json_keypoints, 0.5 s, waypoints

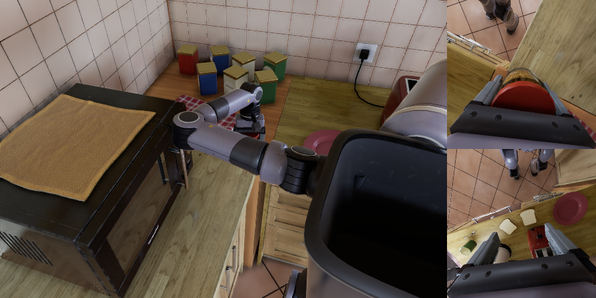R 374 -124 402, 0 0 -100, 0 100 0, 94. L 312 474 57, -16 -7 -98, -43 90 0, 77. Camera -461 181 844, 64 33 -69, 44 -90 -2
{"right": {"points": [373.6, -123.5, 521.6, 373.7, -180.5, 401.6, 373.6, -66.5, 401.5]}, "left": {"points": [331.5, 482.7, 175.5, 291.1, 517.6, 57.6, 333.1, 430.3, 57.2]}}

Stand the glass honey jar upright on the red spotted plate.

{"right": {"points": [373.8, -124.0, 521.3, 373.7, -181.0, 401.3, 373.7, -67.0, 401.3]}, "left": {"points": [412.4, 411.8, 190.1, 377.5, 445.6, 72.1, 407.8, 364.5, 71.7]}}
